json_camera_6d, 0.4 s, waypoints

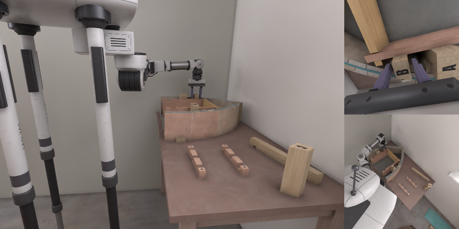R 173 -132 1312, -2 97 26, -99 1 -11, 48. Base. Camera 386, 2 -96 -27
{"arm": {"position": [0.173, -0.132, 1.312], "rotation": [0.114, 0.261, -0.959, -0.993, 0.014, -0.114], "gripper": 0.048}, "base": [0.000, 0.000, 0.000]}

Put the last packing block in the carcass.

{"arm": {"position": [0.175, -0.172, 1.296], "rotation": [0.114, 0.260, -0.959, -0.993, 0.014, -0.114], "gripper": 0.071}, "base": [0.000, 0.000, 0.000]}
